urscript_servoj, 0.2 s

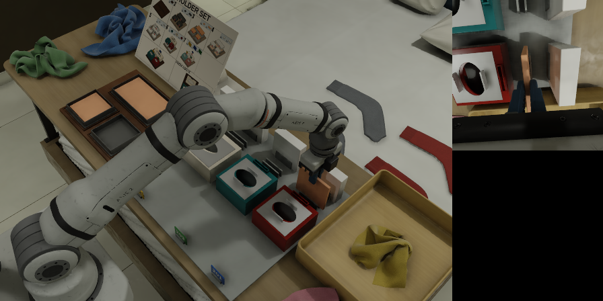R joints 14 53 69 0 58 -104, 717 -162 130, 0 0 -100, 100 1 0, 7. Torso joints 537. Camera 32 -579 1145, 43 49 -76, 76 -66 0
servoj([0.2413, 0.9260, 1.2026, -0.0028, 1.0130, -1.8219])
rq_move(238)
set_torso([0.537])

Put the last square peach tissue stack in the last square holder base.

servoj([0.2186, 0.8520, 1.2068, -0.0387, 1.0885, -1.8278])
rq_move(254)
